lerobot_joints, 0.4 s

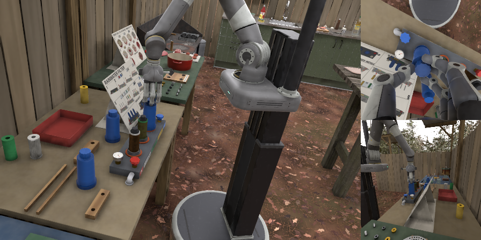R joints 46 33 34 125 -45 37 -87, 475 -123 207, 0 0 -100, -4 100 0, 35, tips 0 -25 176, 30 11 175, 0 33 179, -30 10 173. Torso joints 931. Base. Camera 594 1160 813, -19 -86 -48, -98 15 12
{"j1.pos": 46.3, "j2.pos": 33.5, "j3.pos": 33.8, "j4.pos": 124.6, "j5.pos": -44.9, "j6.pos": 36.6, "j7.pos": -87.4, "grip.pos": 23, "thumb_x.pos": 0.0, "thumb_y.pos": -25.4, "thumb_z.pos": 175.5, "index_x.pos": 30.3, "index_y.pos": 10.7, "index_z.pos": 174.6, "middle_x.pos": 0.0, "middle_y.pos": 32.7, "middle_z.pos": 178.8, "ring_x.pos": -30.3, "ring_y.pos": 10.2, "ring_z.pos": 173.3, "t1.pos": 931.4, "forward.pos": 0.0, "left.pos": 0.0, "turn_left.pos": 0.0}

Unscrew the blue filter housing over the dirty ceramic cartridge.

{"j1.pos": 52.5, "j2.pos": 36.5, "j3.pos": 42.1, "j4.pos": 124.7, "j5.pos": -55.0, "j6.pos": 40.5, "j7.pos": -127.7, "grip.pos": 13, "thumb_x.pos": 0.0, "thumb_y.pos": -6.2, "thumb_z.pos": 168.4, "index_x.pos": 30.3, "index_y.pos": 11.1, "index_z.pos": 174.9, "middle_x.pos": 0.0, "middle_y.pos": 9.6, "middle_z.pos": 172.8, "ring_x.pos": -30.3, "ring_y.pos": 9.3, "ring_z.pos": 173.2, "t1.pos": 931.4, "forward.pos": -0.1, "left.pos": 0.0, "turn_left.pos": 0.0}
